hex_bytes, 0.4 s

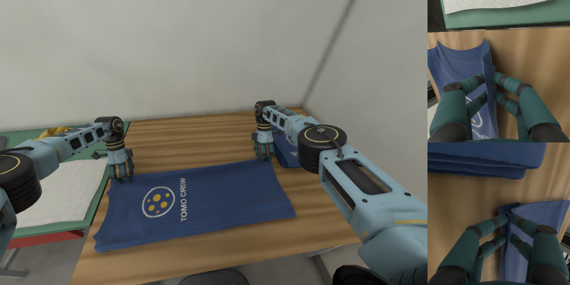R 224 546 441, 6 91 -41, 16 -42 -89, 1, tips 18 6 127, 19 24 130, -19 23 129, -19 6 126. L -358 546 332, 6 91 -42, -16 42 89, 0, tips 19 -5 128, 19 -21 130, -19 -19 129, -19 -2 127. Base. Camera 576, 0 71 70, 100 0 0

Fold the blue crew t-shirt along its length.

8047AF7E288A7EA7F5FFF8008008008008008008008008008008008007FA85C7E677780D817FFF800800800800800800800800800800800800800800800
